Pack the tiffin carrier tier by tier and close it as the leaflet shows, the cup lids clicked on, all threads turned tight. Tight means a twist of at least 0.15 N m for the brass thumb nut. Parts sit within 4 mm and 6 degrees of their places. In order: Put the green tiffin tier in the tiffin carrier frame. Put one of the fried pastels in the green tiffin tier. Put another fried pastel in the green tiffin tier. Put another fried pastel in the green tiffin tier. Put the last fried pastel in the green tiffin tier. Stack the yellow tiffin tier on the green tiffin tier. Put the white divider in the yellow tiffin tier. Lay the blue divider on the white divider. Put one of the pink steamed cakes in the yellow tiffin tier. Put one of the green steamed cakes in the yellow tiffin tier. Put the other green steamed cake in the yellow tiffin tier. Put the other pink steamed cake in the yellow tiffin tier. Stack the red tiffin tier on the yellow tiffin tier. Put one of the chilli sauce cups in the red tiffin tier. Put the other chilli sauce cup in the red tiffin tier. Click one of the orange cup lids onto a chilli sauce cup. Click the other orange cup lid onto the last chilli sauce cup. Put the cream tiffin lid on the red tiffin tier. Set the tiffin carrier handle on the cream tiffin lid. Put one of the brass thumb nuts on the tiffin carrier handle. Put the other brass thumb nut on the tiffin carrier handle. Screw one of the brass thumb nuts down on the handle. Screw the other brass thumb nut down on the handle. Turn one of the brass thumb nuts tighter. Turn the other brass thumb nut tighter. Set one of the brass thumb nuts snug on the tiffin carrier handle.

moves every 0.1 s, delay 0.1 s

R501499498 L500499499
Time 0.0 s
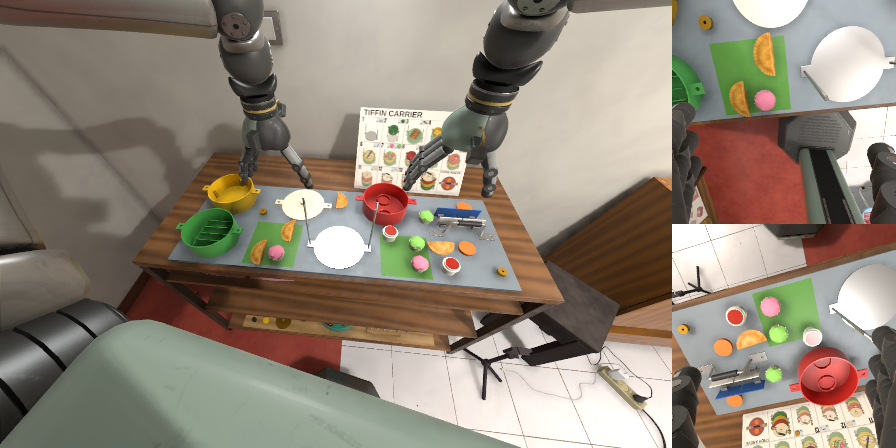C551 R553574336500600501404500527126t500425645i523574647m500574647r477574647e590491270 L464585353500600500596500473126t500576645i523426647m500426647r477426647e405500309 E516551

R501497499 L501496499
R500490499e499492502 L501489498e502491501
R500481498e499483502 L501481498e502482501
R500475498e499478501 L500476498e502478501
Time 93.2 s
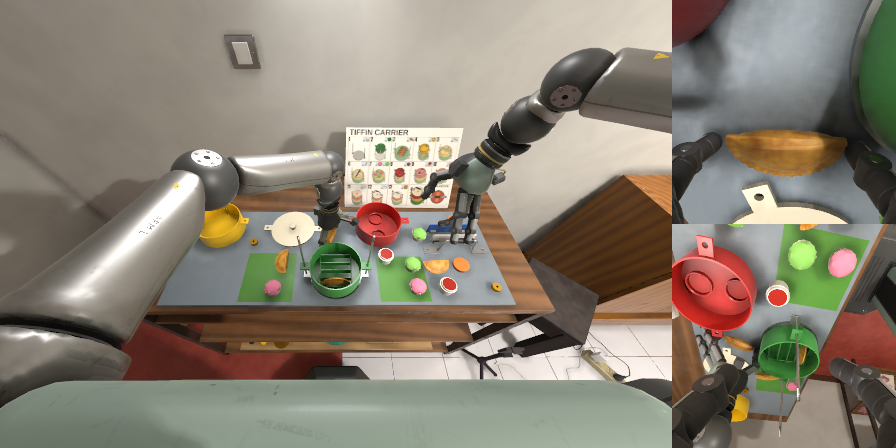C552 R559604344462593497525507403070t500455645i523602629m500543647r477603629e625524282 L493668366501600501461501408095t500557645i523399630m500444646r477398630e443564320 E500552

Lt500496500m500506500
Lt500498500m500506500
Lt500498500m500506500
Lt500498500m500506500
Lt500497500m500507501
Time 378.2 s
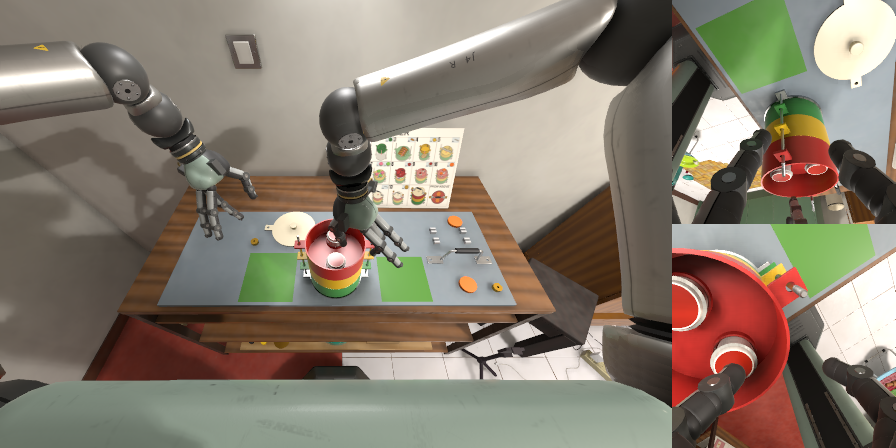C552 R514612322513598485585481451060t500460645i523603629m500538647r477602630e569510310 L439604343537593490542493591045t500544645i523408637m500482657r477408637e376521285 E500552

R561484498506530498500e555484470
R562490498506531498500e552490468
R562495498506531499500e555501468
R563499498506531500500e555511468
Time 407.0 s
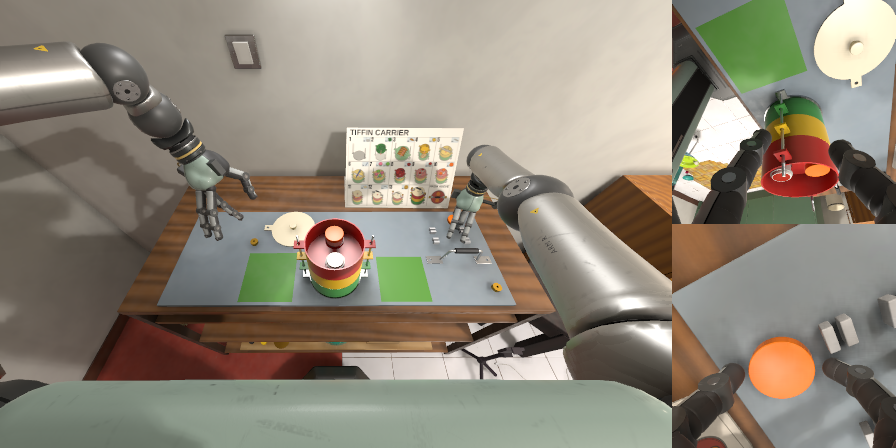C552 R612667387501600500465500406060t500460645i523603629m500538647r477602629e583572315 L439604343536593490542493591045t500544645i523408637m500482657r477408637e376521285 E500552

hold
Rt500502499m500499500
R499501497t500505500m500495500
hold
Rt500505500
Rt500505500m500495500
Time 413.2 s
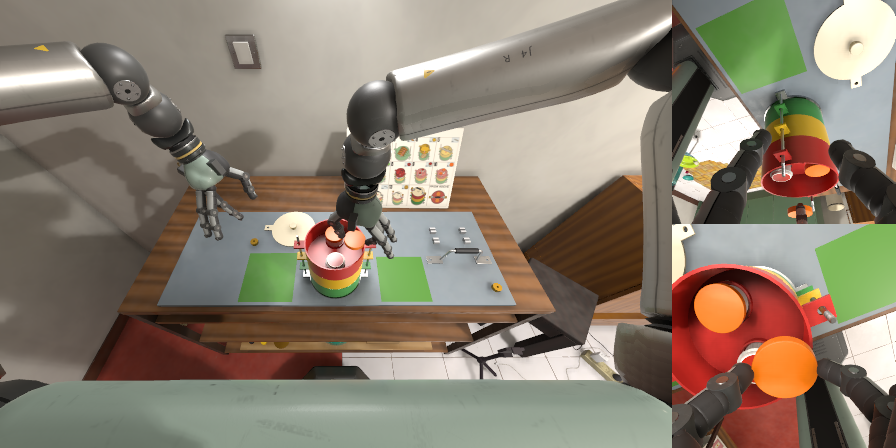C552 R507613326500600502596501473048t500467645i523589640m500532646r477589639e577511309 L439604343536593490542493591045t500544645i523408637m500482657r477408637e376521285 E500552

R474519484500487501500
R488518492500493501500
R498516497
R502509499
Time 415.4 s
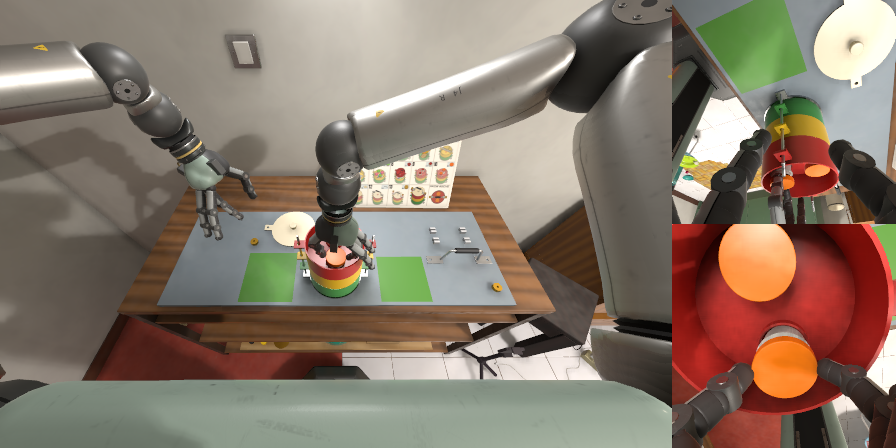C552 R498624322499600500599501489048t500467645i523589640m500532646r477589639e566519315 L439604343537593490542493591045t500544645i523408637m500482657r477408637e376521285 E500552

R501505498
R501505499
R501504499
hold
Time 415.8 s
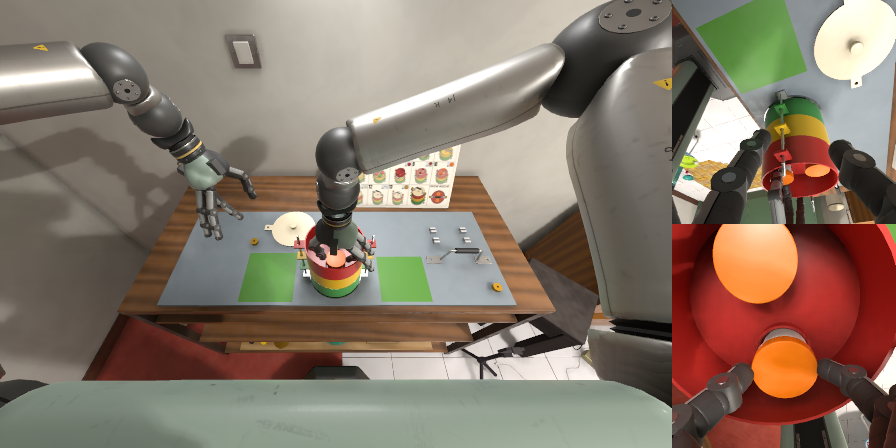C552 R498626322499600500599501489048t500467645i523589640m500532646r477589639e565521316 L439604343537593490542493591045t500544645i523408637m500482657r477408637e376521285 E500552

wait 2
Rt500502500m500497500
Rt500499500m500500501
Rm500501500
Rt500499500
Rt500499500m500501500
Rt500498500m500502500
Rt500496500m500503500
Rt500497500i500501499r500501499
Rt500497500i500507495m500501500r500507495
Ri500510492r500509494
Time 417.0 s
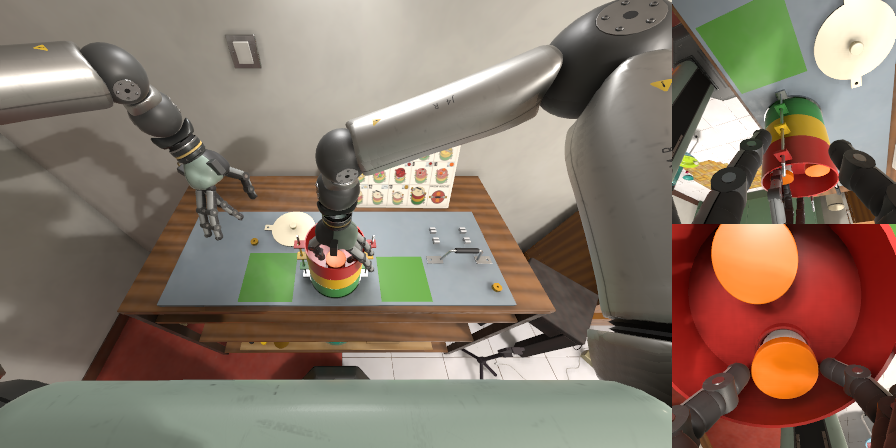C552 R498627322499600500599501489055t500463645i523589640m500536647r477589639e565521316 L439604343536593490542493590045t500544645i523408637m500482657r477408637e376521285 E500552

Rt500499500i500511492r500508494
Ri500508494r500507495
Ri500505496r500506496
hold
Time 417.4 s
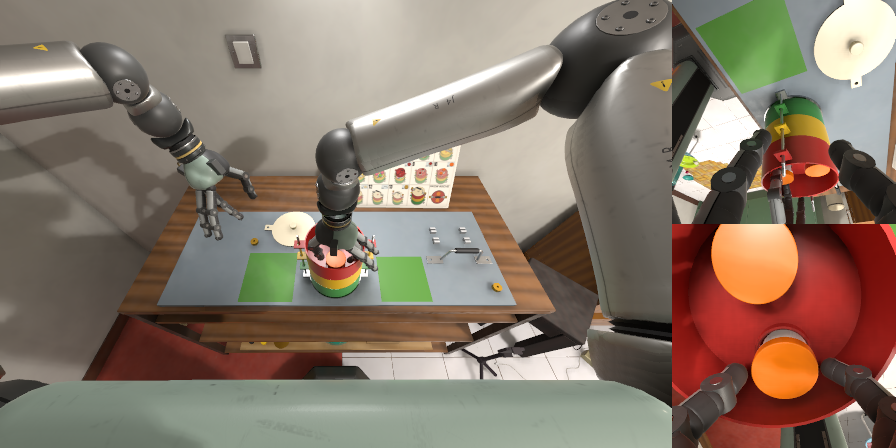C552 R498627322499600500599501489057t500462645i523601631m500536647r477598633e565521316 L439604343537593490542493591045t500544645i523408637m500482657r477408637e376521285 E500552

R501497499
R501494499i500502498
R502491498500500501500i500502498r500502498
R503490498500500503500
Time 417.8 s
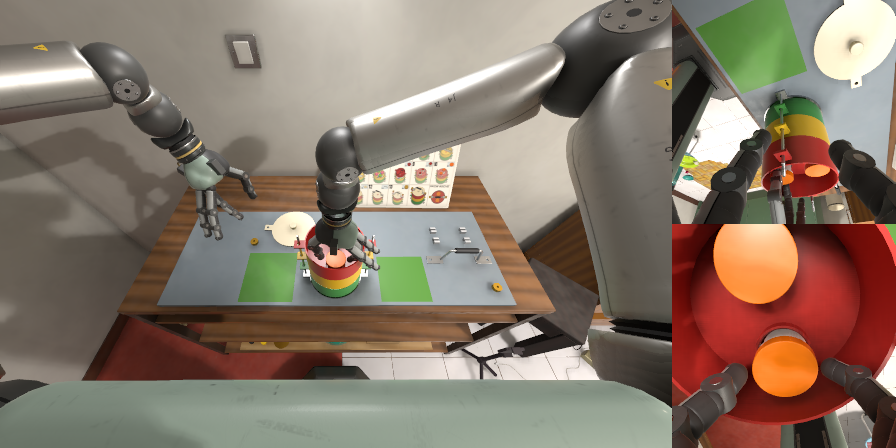C552 R498626322499600500599501489057t500462645i523601631m500536647r477601631e565520316 L439604343537593490542493591045t500544645i523408637m500482657r477408637e376521285 E500552

R503492498501500503500
R503496499
Ri500503497
hold
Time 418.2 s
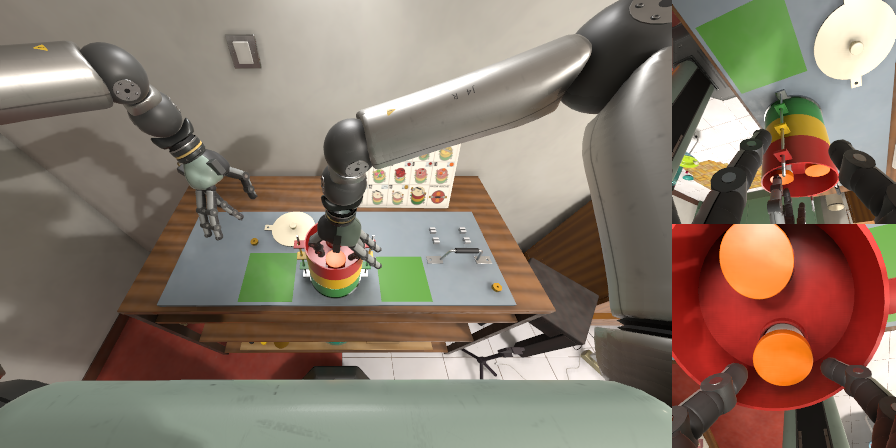C552 R498623322496600500599504489057t500462645i523601631m500536647r477601631e569519315 L439604343536593490542493591045t500544645i523408637m500482657r477408637e376521285 E500552

hold
hold
Rt500502500i500502498m500498500r500502498
Rt500506500m500494500
Rt500509500m500491500
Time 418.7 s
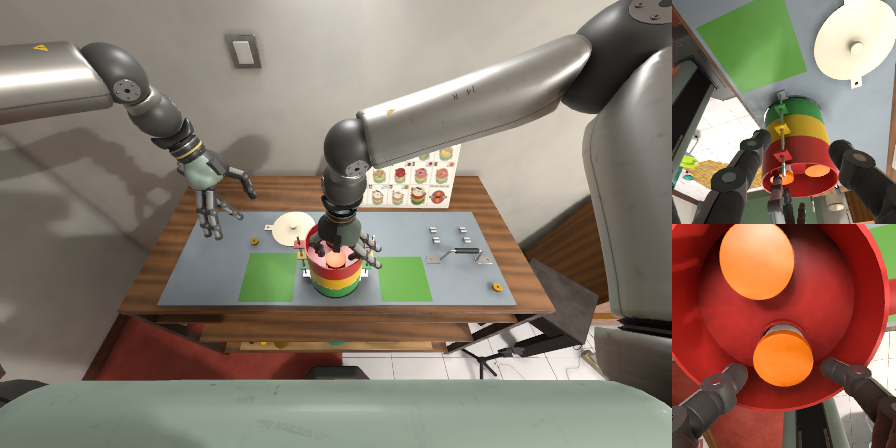C552 R499623322496600500599504489056t500462645i523601631m500536647r477601631e569519315 L439604343537593490542493591045t500544645i523408637m500482657r477408637e376521285 E500552

Rt500511500m500489500
Rt500512500m500488500
Rt500503499i500502498m500496499r500502498
Rt500507498i500500499m500491497r500499500
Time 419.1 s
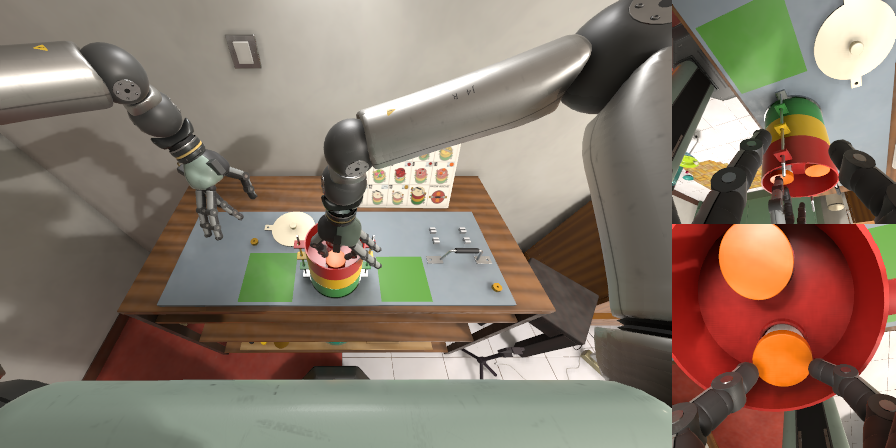C552 R499623322496600500599504489035t500473645i523600631m500525647r477600631e569519315 L439604343537593490542493590045t500544645i523408637m500482657r477408637e376521285 E500552

Rt500502500i500503497m500498500r500502498
Rt500501500m500500501
Rt500503500i500503497m500497500r500504497
Rt500500501i500504496m500500501r500504496
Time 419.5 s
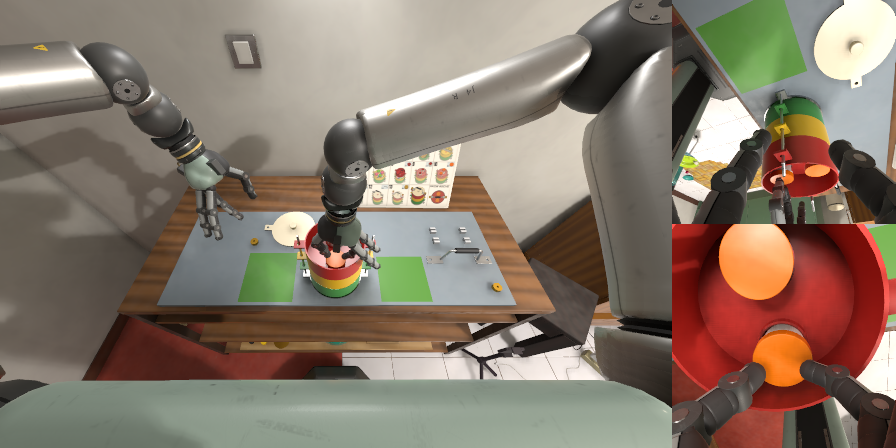C552 R499623322496600500599504489027t500476644i523599633m500521646r477598633e569519315 L439604343537593490542493591045t500544645i523408637m500482657r477408637e376521285 E500552

Rt500501500m500498500
Rt500504499i500503497m500494498r500501499
Rt500501500i500505496m500499500r500502499
Rm500502501
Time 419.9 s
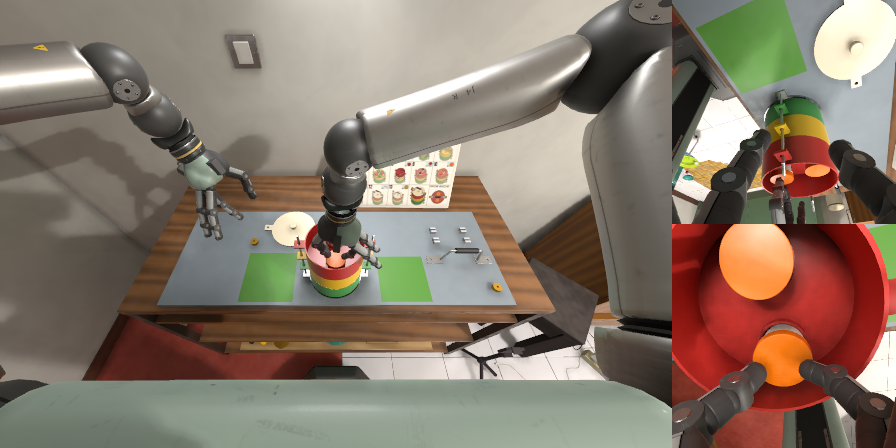C552 R499623322496600500599504489023t500478645i523598633m500518646r477602630e569519315 L439604343537593490542493591045t500544645i523408637m500482657r477408637e376521285 E500552

hold
hold
Rm500501500
Rr500502498
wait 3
R501500499
R501503499
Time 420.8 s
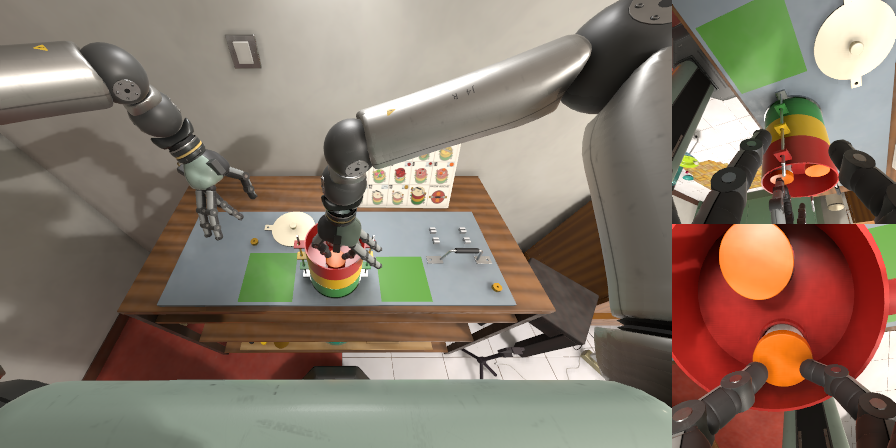C552 R499623322496600500599504489024t500478645i523602630m500520647r477601631e569519315 L439604343537593490542493591045t500544645i523408637m500482657r477408637e376521285 E500552

R501505498
R501506498
R501507499
R501507499
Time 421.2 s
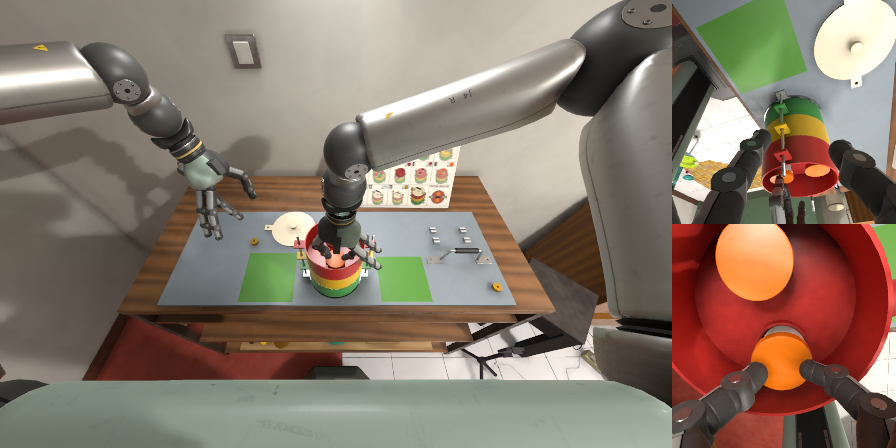C552 R499624322496600501599504489024t500478645i523602630m500520646r477601631e568520315 L439604343536593490542493591045t500544645i523408637m500482657r477408637e376521285 E500552

R501508499t500503500m500497500r500501499
R500508499t500507498i500498501m500490498r500499501
R501509499t500513496i500495504m500483495r500496503
Rt500516494i500493506m500478492r500494505
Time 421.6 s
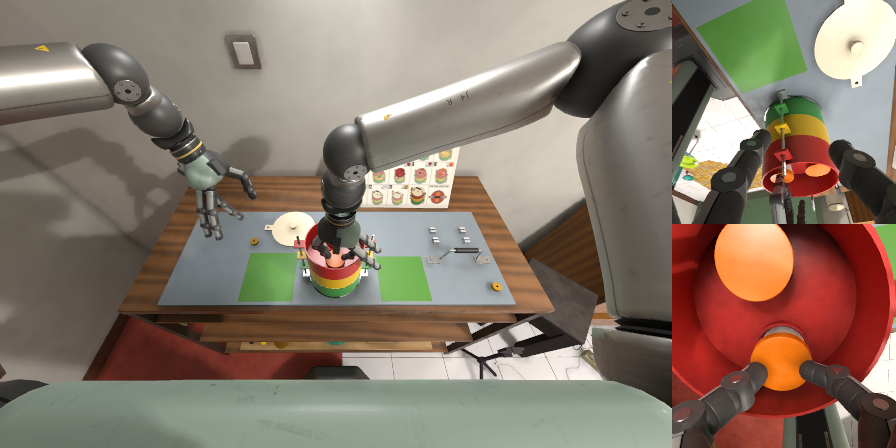C552 R498625323496600501599504489023t500478645i523601631m500519645r477600631e568521316 L439604344536593490542493590045t500544645i523408637m500482657r477408637e376521286 E500552

Rt500513496i500494504m500486495r500493505
R505506498t500492504i500505496m500515506r500506495
Rt500489505i500506495r500507494
R503499499500500500500t500488505i500509493
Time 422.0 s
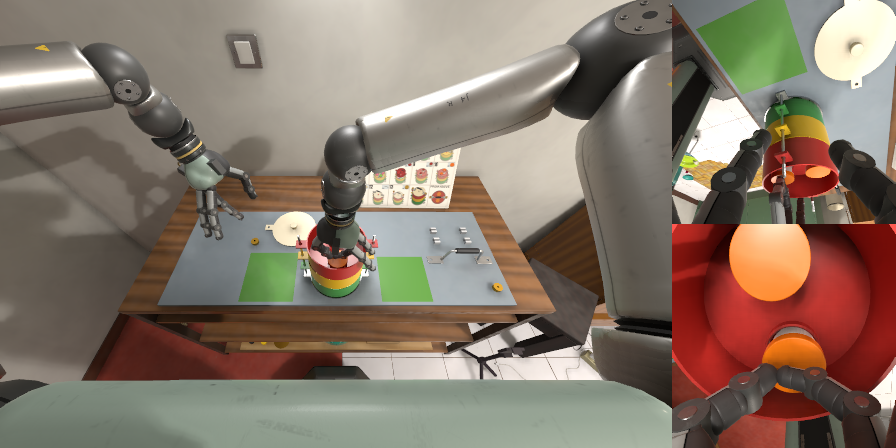C552 R498625322494600501599506490000t500486642i523593637m500504641r477595636e569521316 L439604344537593490542493591045t500544645i523408637m500482657r477408637e377521285 E500552

R503499499t500489504i500506495m500512504r500503497
R503498498499500499500t500490503m500511503
R504491498t500499500m500512503
R502482498t500503499m500511503
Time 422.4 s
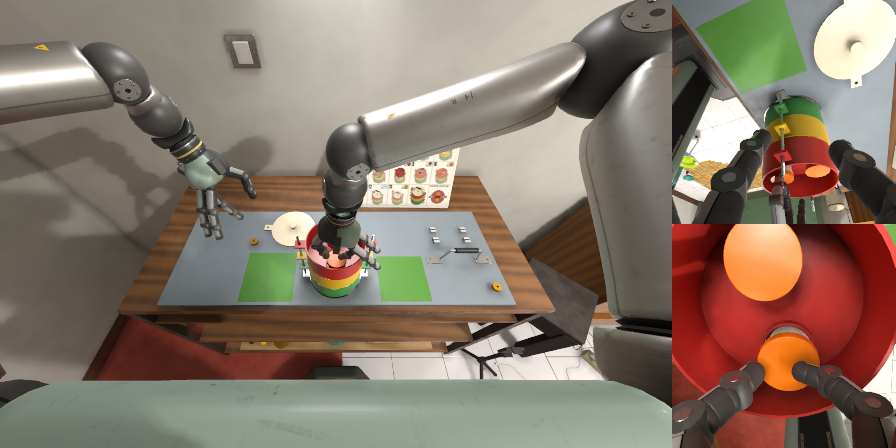C552 R498624322494600500599506490023t500475646i523602630m500515645r477602630e569521315 L439604344536593490542493590045t500544645i523408637m500482657r477408637e376521285 E500552

R501475499m500502501
R501473499m500497500
R501479499t500502499m500495499
R501487499
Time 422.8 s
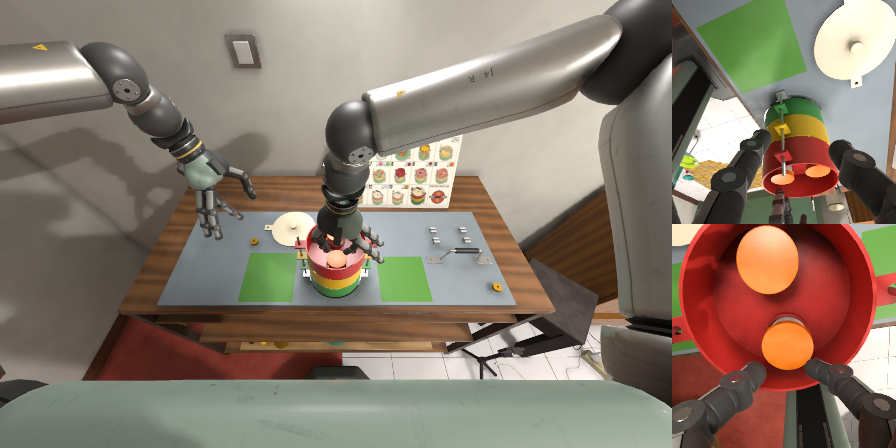C552 R499615322495600500599505489029t500477646i523603629m500523648r477602629e571515313 L439604343536593490542493590045t500544645i523408637m500482657r477408637e376521285 E500552

hold
hold
R501499499
R501499499
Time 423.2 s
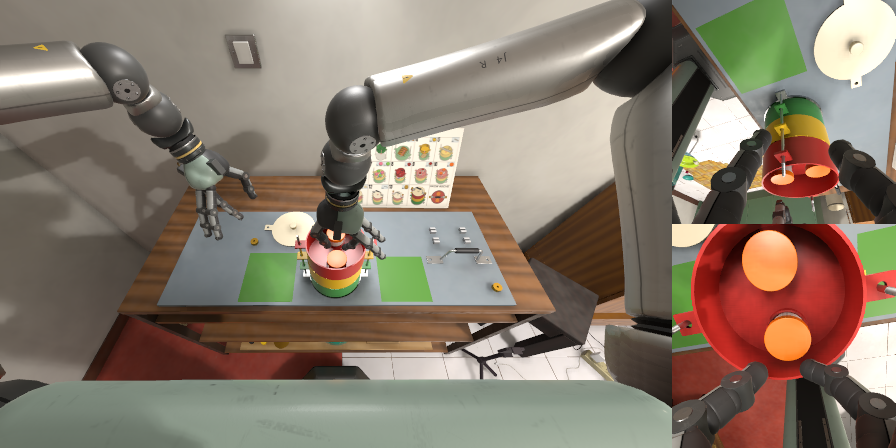C552 R499612322495600500599505489024t500478645i523603629m500520647r477602629e571514312 L439604343537593490542493591045t500544645i523408637m500482657r477408637e376521285 E500552

hold
hold
hold
R500500499
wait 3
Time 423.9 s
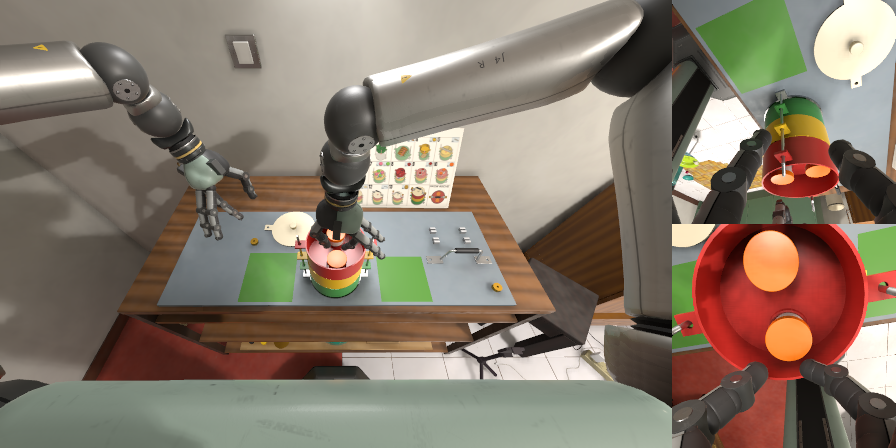C552 R498612322495600500599505489024t500478645i523603629m500520647r477602629e571514312 L439604343537593490542493591045t500544645i523408637m500482657r477408637e376521285 E500552

Lt500502501i500499499m500496501
Lt500510502i500496497m500481500r500497498
Lt500519502i500493495m500462496r500494496
Lt500527500i500492494m500452491r500491493
Lt500520499i500493495m500460489r500493495
Lr500495496
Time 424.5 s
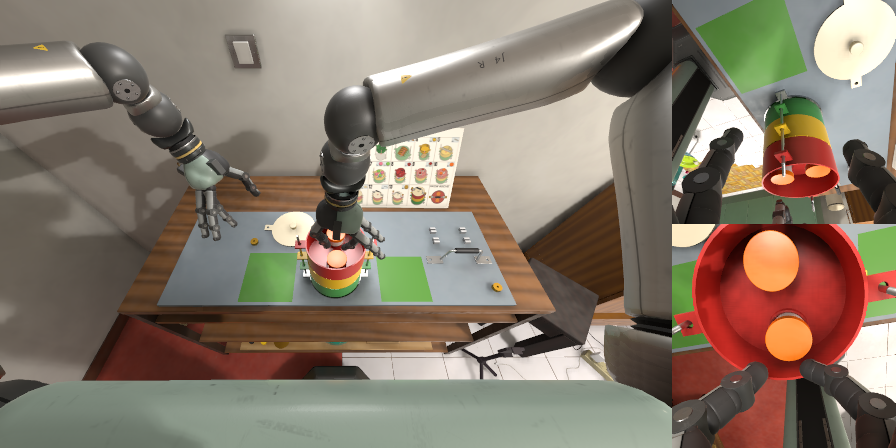C552 R498612322495600500599505489024t500478645i523603629m500520647r477602629e571514312 L439604343537593490542493591093t500561647i523401633m500450655r477402633e376521285 E500552

Lt500507498
hold
Lt500503499
R505498500500502500500t500496500m500504500 L502501500500498501500t500498499m500504500
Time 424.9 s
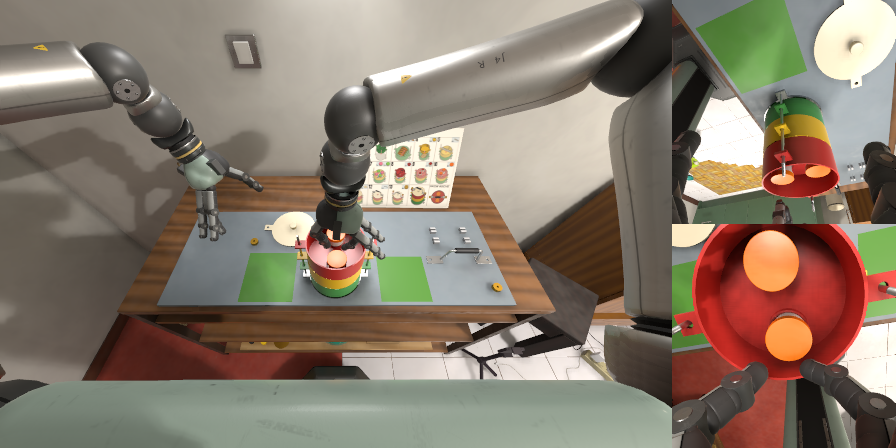C552 R498612322495600500599505489024t500478645i523603629m500520647r477602629e571514312 L439604343537593490542493591126t500574646i523399631m500427647r477399631e376521285 E500552

R510496501499505501500t500493500m500507500 L503503502499495501500t500493499m500507500
R521492505499511503500t500490500m500510500 L506508505497489503500t500491500m500510500
R533487510498518505500t500488500m500511500 L509514509495482505500t500490500m500510500
R545485514497523506500t500488500m500512500e553503482 L513520512494476507500t500491500m500511500
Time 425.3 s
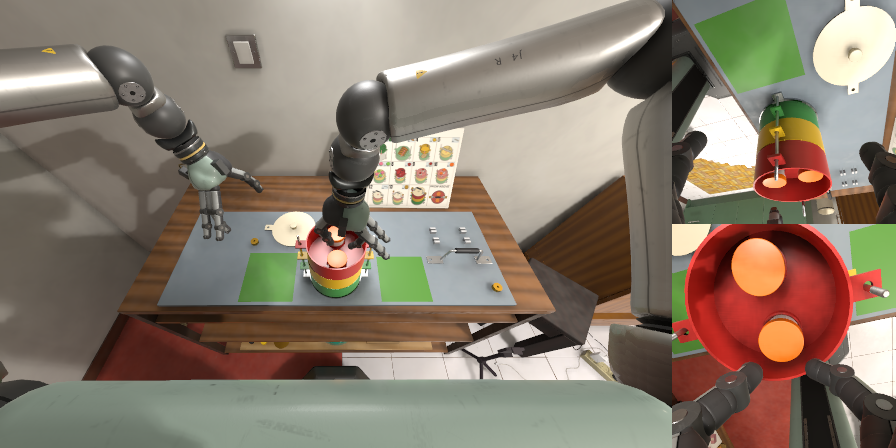C552 R503610323493600500598507481035t500473645i523603629m500526647r477602629e578514311 L440606345535593491534496594117t500568645i523399631m500434647r477400632e378522287 E500552

R554485517496528507500t500487500m500512500e560507476 L515524515493472508500t500492500m500511500
R557489518494531508500t500489500m500510500e561514472 L514526516493469509500t500494500m500511500
R558495519493532508500e557519470 L514526517493467508500t500494500m500511500
R559499520492532508500e549521469 L514527517494467508500t500493499m500511500
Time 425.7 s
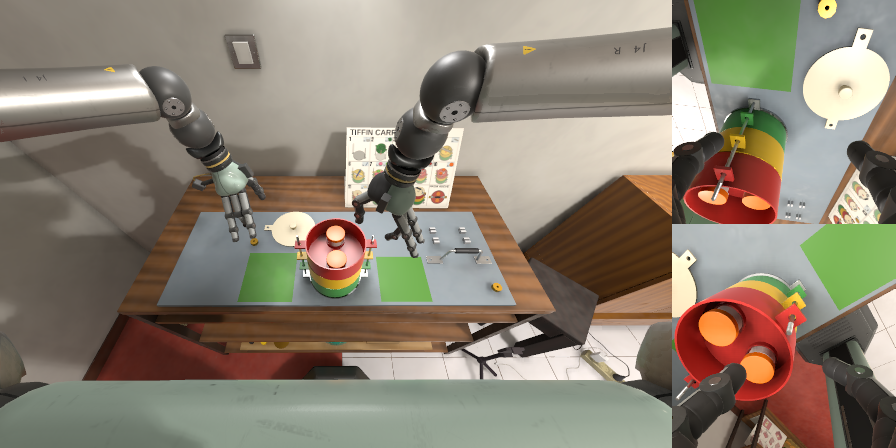C552 R524604331482598498581514443062t500460645i523603629m500539647r477602629e603517301 L445616352527596494494508599094t500559646i523399631m500447647r477400632e384526296 E500552

R559499519491531508500 L513526517495467508500t500493499m500512500
R555498518490529507500m500501500 L513527517496467508500t500492499m500512500
R547499515491525506500 L513527517496467507500t500492500m500512500
R535499512493519504500 L513527518497466507500t500491500m500505500
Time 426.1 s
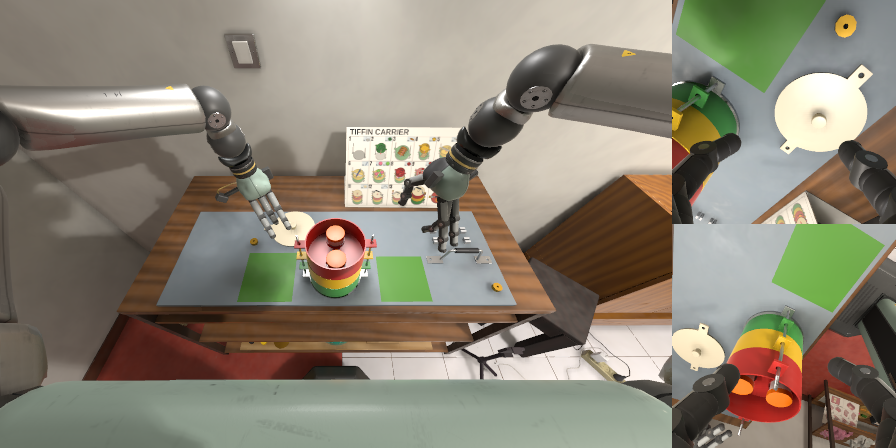C552 R548604339468595497545512411069t500456645i523603629m500542647r477602629e622526287 L450628360518598496446513583073t500551645i523399631m500461647r477400632e394533306 E500552

R522499507496512503500 L513527518498466507500t500491500m500505500e532518519
R511499503498506501500 L512527517499467507500t500491500m500504500
L513527516500467507500t500491500
L512524515500469506500t500490500
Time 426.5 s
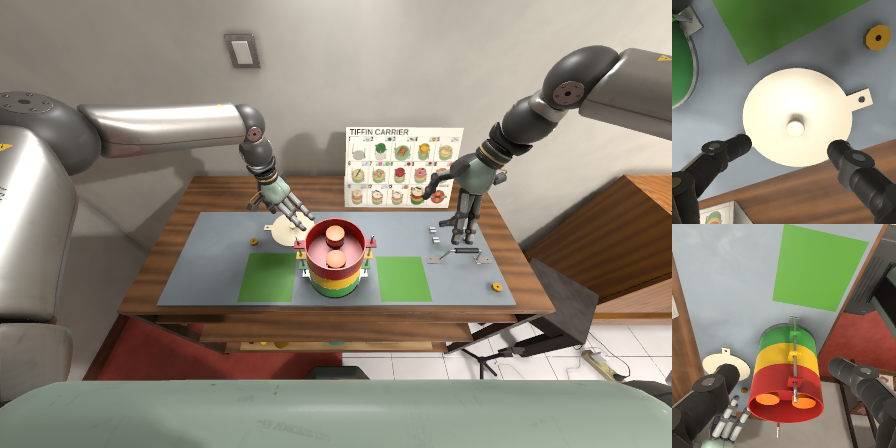C552 R560604343463593497525506403069t500456645i523603629m500542647r477602629e626530282 L456641368509600499411509545057t500542645i523399631m500468647r477400632e407541314 E500552

L510521514500473505500t500498500i500499499m500506499r500498498
L507515509501480504500t500495499i500501501m500510498r500501500
L504509505501487502500t500498500i500498498m500499500r500497497
L501504502501493501500m500498500
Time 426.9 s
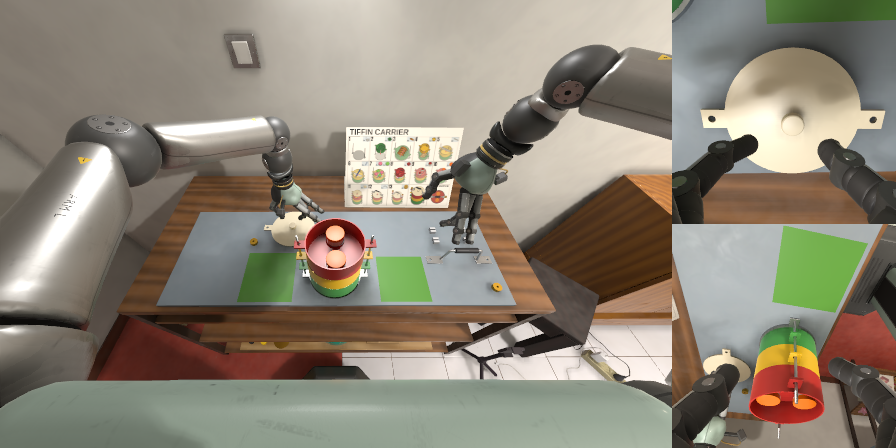C552 R560604343463593497525506403069t500456645i523603629m500542647r477602629e626530282 L461650374501600500400501507044t500536645i523400631m500474646r477401632e419550318 E500552

Lt500497500m500494501
L500500499500500500500i500497497r500497498
hold
L499499498t500499500r500496497
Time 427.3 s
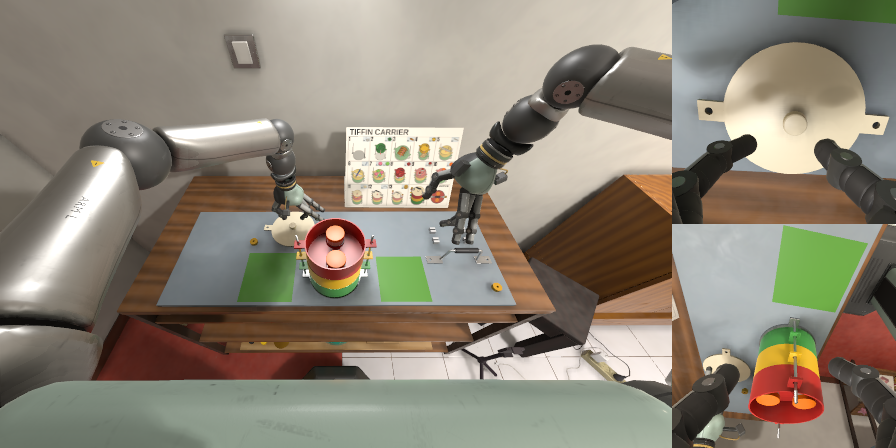C552 R560604343463593497525506403069t500456645i523603629m500542647r477602629e626530282 L461652375500600500400500500044t500533645i523400631m500471647r477401632e422551319 E500552

hold
hold
hold
hold
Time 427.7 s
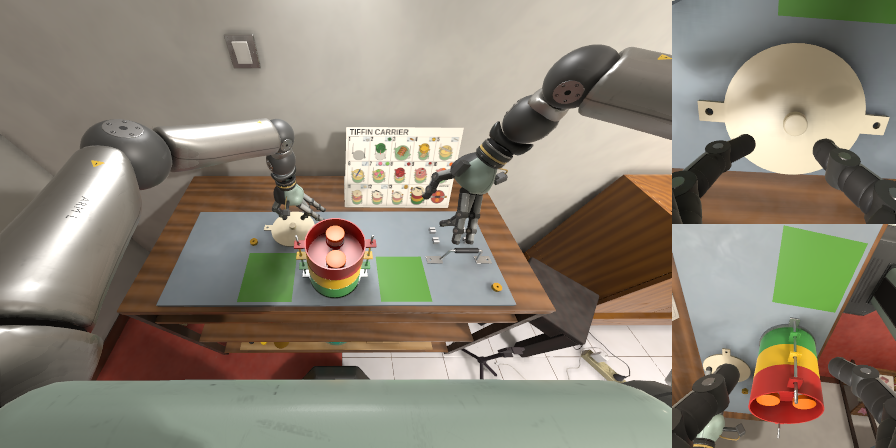C552 R560604343463593497525506403069t500456645i523603629m500542647r477602629e626530282 L461652375500600500400500501044t500532645i523400631m500470647r477398630e421551319 E500552

R497498499 L498499499
L497499499
hold
hold
hold
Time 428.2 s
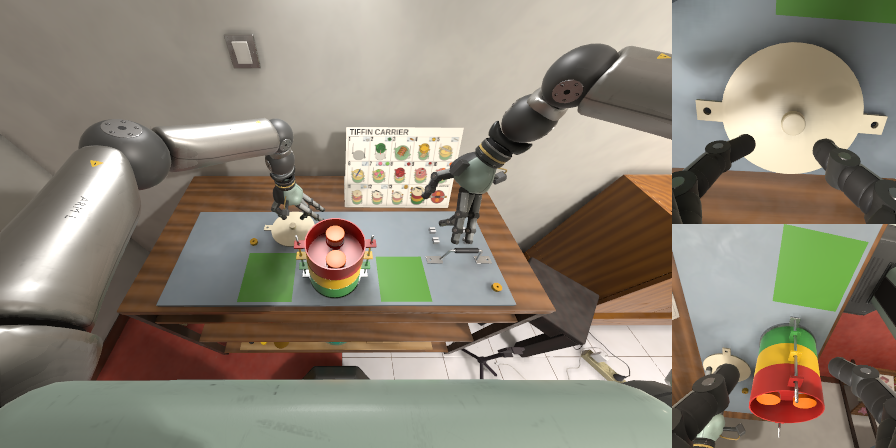C552 R559604343463593497525506403069t500456645i523603629m500542647r477602629e626529282 L461652375500600500400500501044t500532645i523400631m500470647r477399630e421551318 E500552

L497504499
L495510500
L494517501500501499500
L495522501
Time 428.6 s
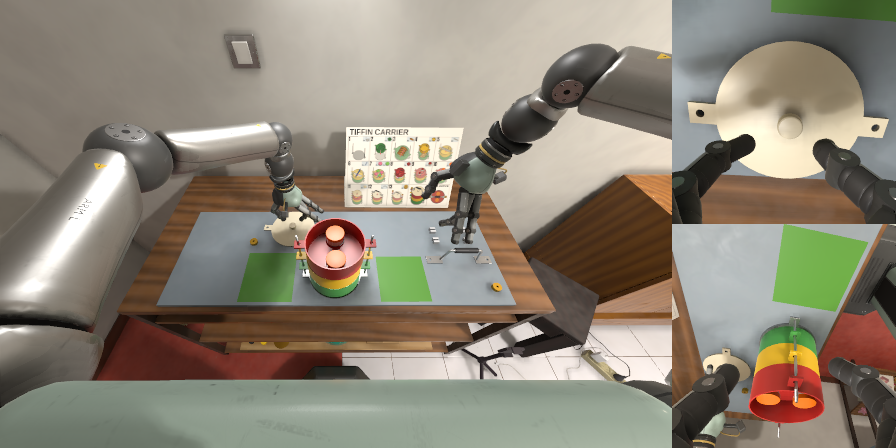C552 R559604343463593497525506403069t500456645i523603629m500542647r477602629e626529283 L459655376500600500400500501044t500532645i523400631m500470647r477399630e421552319 E500552

L496521500501501500500
L498515499
L499509498
L499507498
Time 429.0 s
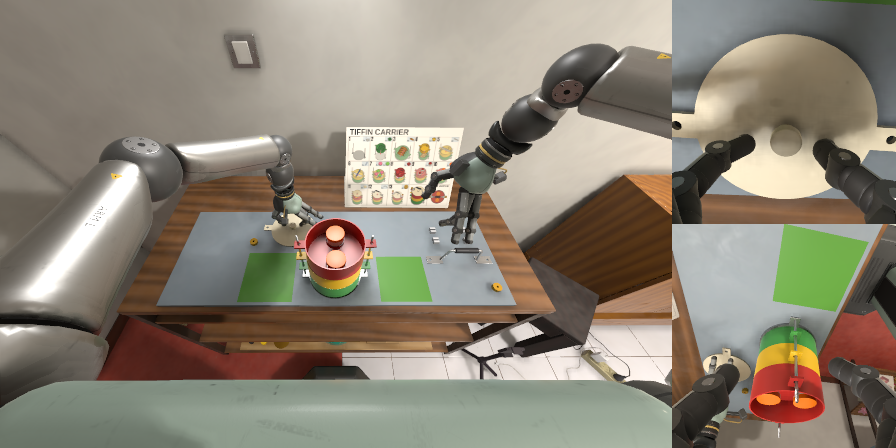C552 R559604343463593497525506403069t500456645i523603629m500542647r477602629e626529282 L458663376501600501400501502044t500532645i523400631m500470647r477399630e422558318 E500552

hold
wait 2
Lt500497500i500498498m500504500r500499499
Lt500495500m500505500
Lm500505500
